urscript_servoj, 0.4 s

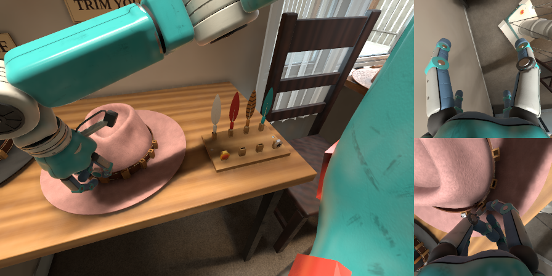R joints 63 20 -80 79 53 -85 -54, 464 -96 50, 18 -22 -96, -62 74 -28, 0, tips 0 23 85, 17 0 124, 0 18 123, -19 0 124. L joints 62 93 -36 113 -72 106 -50, 362 415 415, 0 0 -100, 0 -100 0, 126, tips 0 73 123, 73 0 123, 0 -73 123, -73 0 123. Torso joints 527. Base. Head -50 40. Camera 131 -65 351, 49 -58 -65, -76 -65 0
servoj([1.0983, 0.3424, -1.4014, 1.3777, 0.9195, -1.4882, -0.9507]) # right
rq_move(255) # right
set_thumb([0.000, 0.023, 0.085]) # right
set_index([0.017, 0.000, 0.124]) # right
set_middle([0.000, 0.018, 0.123]) # right
set_ring([-0.019, 0.000, 0.124]) # right
servoj([1.0790, 1.6160, -0.6279, 1.9653, -1.2503, 1.8560, -0.8671]) # left
rq_move(0) # left
set_thumb([0.000, 0.073, 0.123]) # left
set_index([0.073, 0.000, 0.123]) # left
set_middle([0.000, -0.073, 0.123]) # left
set_ring([-0.073, 0.000, 0.123]) # left
set_torso([0.527])
set_base([0.000, 0.000, 0.0000])
set_head([-0.8645, 0.7035])

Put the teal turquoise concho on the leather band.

servoj([1.0865, 0.3339, -1.4096, 1.3542, 0.9082, -1.4695, -0.9568]) # right
set_thumb([0.000, 0.023, 0.084]) # right
set_index([0.010, 0.000, 0.121]) # right
set_middle([0.000, 0.017, 0.123]) # right
set_ring([-0.011, 0.000, 0.120]) # right
set_base([0.000, 0.000, -0.0005])
set_head([-0.8628, 0.7031])
